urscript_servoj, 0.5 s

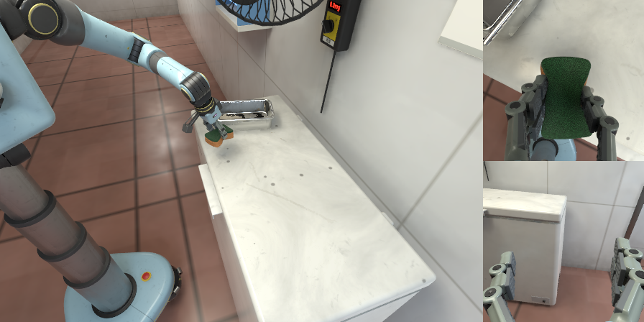R joints -8 36 74 -44 61 -119, 436 -335 944, 64 76 -7, 76 -64 11, 104. L joints -16 57 115 34 -91 92, 320 517 948, 8 34 -94, 94 -33 -4, 39. Torso joints 576. Camera 743 -111 1514, -34 64 -69, 89 46 -2
servoj([-0.1425, 0.6219, 1.2887, -0.7659, 1.0569, -2.0771]) # right
rq_move(0) # right
servoj([-0.2844, 1.0023, 2.0158, 0.5865, -1.5828, 1.6029]) # left
rq_move(160) # left
set_torso([0.576])

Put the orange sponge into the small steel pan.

servoj([-0.2749, 1.0063, 2.0024, 0.5852, -1.5838, 1.6202]) # left
rq_move(165) # left
